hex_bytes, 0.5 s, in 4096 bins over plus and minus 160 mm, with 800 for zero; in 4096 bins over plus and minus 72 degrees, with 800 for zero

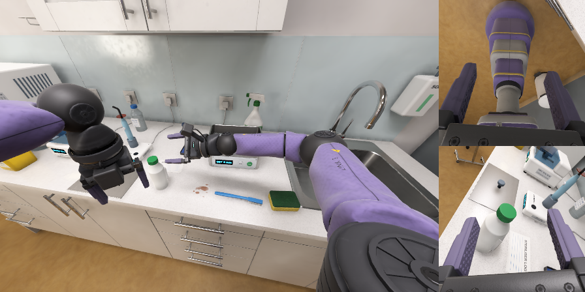R -150 281 356, -98 18 11, -2 -58 81, 68. L -198 258 190, 0 100 0, 86 0 51, 68. Camera 500, 0 60 80, 100 0 0

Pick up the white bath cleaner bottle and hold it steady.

7307829366CD8229DD0007FB7FB8048027FE807000
